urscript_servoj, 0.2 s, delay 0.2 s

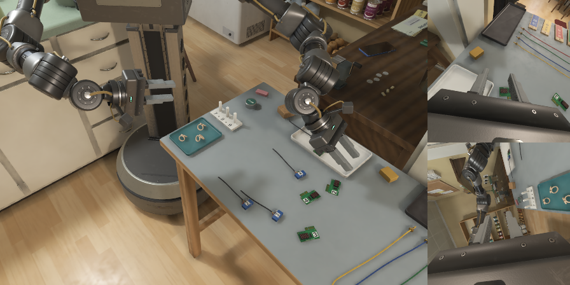R joints 71 -2 -66 62 -62 37 -53, 479 191 1023, -48 84 -25, 12 -22 -97, 32. L joints 29 59 -23 87 -52 -73 -56, 554 681 883, 37 70 -61, 88 -48 -1, 44. Torso joints 720. Camera 1165 385 1572, -68 -8 -73, -10 99 -1
servoj([1.2420, -0.0312, -1.1502, 1.0833, -1.0737, 0.6378, -0.9222]) # right
rq_move(181) # right
servoj([0.5078, 1.0370, -0.3996, 1.5175, -0.9105, -1.2761, -0.9703]) # left
rq_move(154) # left
set_torso([0.720])

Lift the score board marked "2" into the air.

servoj([1.2428, -0.0327, -1.1518, 1.0799, -1.0737, 0.6405, -0.9238]) # right
servoj([0.6503, 0.9175, -0.6640, 1.3779, -0.6520, -1.4376, -0.9870]) # left
